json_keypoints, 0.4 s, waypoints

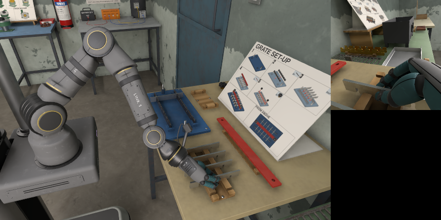R 511 -244 885, 77 -1 -64, -1 -100 1, 0, tips 13 33 105, 20 46 105, 6 46 105. Base. Camera 260 -593 1408, 23 79 -57, 96 -28 -1
{"arm": {"points": [418.8, -243.1, 961.8, 511.3, -233.8, 885.2, 511.1, -254.1, 885.3], "thumb": [12.6, 33.3, 104.7], "index": [19.7, 46.3, 105.5], "middle": [5.9, 46.1, 105.0]}, "base": [0.0, 0.0, 0.000]}

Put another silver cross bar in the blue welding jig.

{"arm": {"points": [418.6, -242.9, 998.8, 511.0, -233.9, 922.2, 510.9, -253.9, 922.3], "thumb": [14.5, 48.6, 98.8], "index": [18.8, 39.1, 103.3], "middle": [5.2, 41.1, 102.6]}}
